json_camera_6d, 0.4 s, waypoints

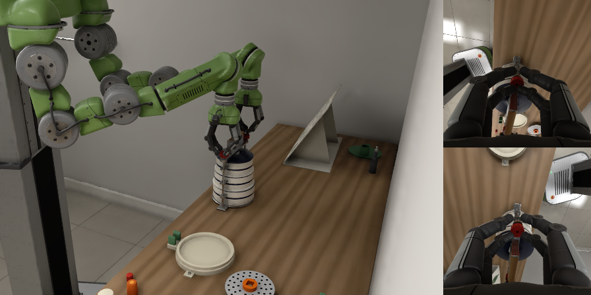R 4 7 1261, -3 92 39, -96 -14 25, 11, tips 18 -13 146, 18 14 145, -18 14 145, -18 -14 145. L 90 -65 1440, -2 92 39, 96 14 -26, 4, tips 19 11 144, 18 -9 143, -18 -9 143, -18 7 143. Base. Camera 724, 3 -92 -39
{"right": {"position": [0.004, 0.007, 1.261], "rotation": [-0.290, 0.366, -0.884, -0.957, -0.143, 0.254], "gripper": 0.011, "thumb": [0.018, -0.013, 0.146], "index": [0.018, 0.014, 0.145], "middle": [-0.018, 0.014, 0.145], "ring": [-0.018, -0.014, 0.145]}, "left": {"position": [0.090, -0.065, 1.440], "rotation": [0.295, -0.368, 0.882, 0.955, 0.137, -0.262], "gripper": 0.004, "thumb": [0.019, 0.011, 0.144], "index": [0.018, -0.009, 0.143], "middle": [-0.018, -0.009, 0.143], "ring": [-0.018, 0.007, 0.143]}, "base": [0.000, 0.000, 0.000]}

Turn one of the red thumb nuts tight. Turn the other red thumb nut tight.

{"right": {"position": [0.018, 0.007, 1.263], "rotation": [0.505, 0.352, -0.789, -0.863, 0.171, -0.476], "gripper": 0.014, "thumb": [0.018, -0.015, 0.147], "index": [0.018, 0.015, 0.146], "middle": [-0.018, 0.015, 0.146], "ring": [-0.018, -0.016, 0.146]}, "left": {"position": [0.076, -0.064, 1.439], "rotation": [-0.499, -0.353, 0.791, 0.866, -0.177, 0.467], "gripper": 0.015, "thumb": [0.019, 0.015, 0.146], "index": [0.018, -0.016, 0.146], "middle": [-0.018, -0.015, 0.146], "ring": [-0.018, 0.015, 0.147]}, "base": [0.000, 0.000, 0.000]}
